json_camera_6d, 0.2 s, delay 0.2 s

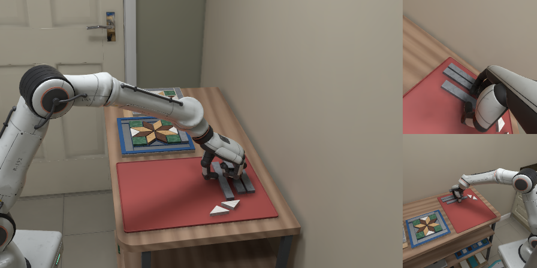R 68 146 1508, -6 86 51, 97 -6 22, 12, tips 24 43 154, 25 90 156, 9 61 105, -14 57 94, -30 55 84. Base. Camera 891, 6 -86 -50
{"arm": {"position": [0.068, 0.146, 1.508], "rotation": [-0.216, -0.507, 0.835, 0.975, -0.059, 0.216], "gripper": 0.012, "thumb": [0.024, 0.043, 0.154], "index": [0.025, 0.090, 0.156], "middle": [0.009, 0.061, 0.105], "ring": [-0.014, 0.057, 0.094], "little": [-0.030, 0.055, 0.084]}, "base": [0.000, 0.000, 0.000]}

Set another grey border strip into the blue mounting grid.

{"arm": {"position": [0.067, 0.149, 1.509], "rotation": [-0.216, -0.506, 0.835, 0.974, -0.056, 0.218], "gripper": 0.006, "thumb": [0.024, 0.044, 0.154], "index": [0.025, 0.082, 0.156], "middle": [0.009, 0.062, 0.105], "ring": [-0.014, 0.057, 0.094], "little": [-0.030, 0.055, 0.084]}, "base": [0.000, 0.000, 0.000]}
